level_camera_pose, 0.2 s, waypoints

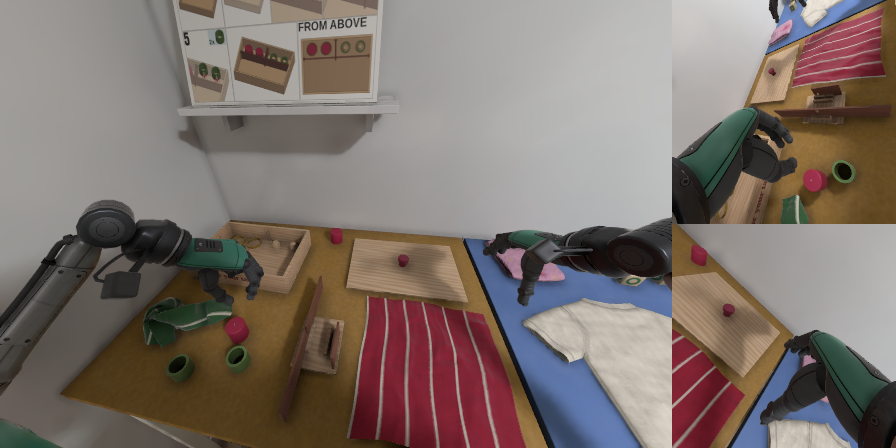R 331 362 313, -2 99 11, -2 -11 99, 96, tips 15 -12 123, 21 106 124, 4 106 125, -13 107 122, -28 104 102. L -196 348 267, -1 100 0, -89 -1 -46, 22, tips 15 -27 125, 24 -63 126, 6 -64 126, -10 -40 66, -21 -39 60. Base. Head 14 26. Camera 491, -2 58 81, 100 4 0
R583591328498599511498489599096t500500500i500500500m500500500r500500500l500500500 L451587317499600500411499454022t500500500i500500500m500500500r500500500l500500500 B500500500 E500500

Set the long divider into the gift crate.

L458591314500600500404500470012t500490497i499504498m500505498r500499498l500500498
